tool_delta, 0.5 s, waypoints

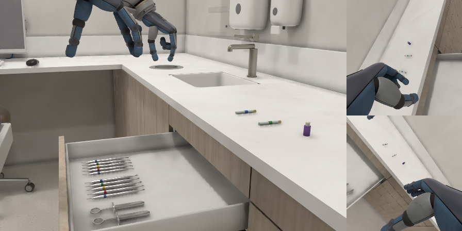R -111 45 544, 0 100 0, 95 0 31, 81, tips 13 -10 103, 18 89 104, 3 90 105, -11 90 102. L -26 92 896, 0 100 0, -98 0 21, 14, tips 13 -20 105, 13 -57 105, 5 -37 62, -9 -34 55. Camera 1053, 0 27 96, 100 0 0

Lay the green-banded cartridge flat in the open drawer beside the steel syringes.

R500500500500500500500 L511372535514472562497t500498500i500501500m500500500r500500501
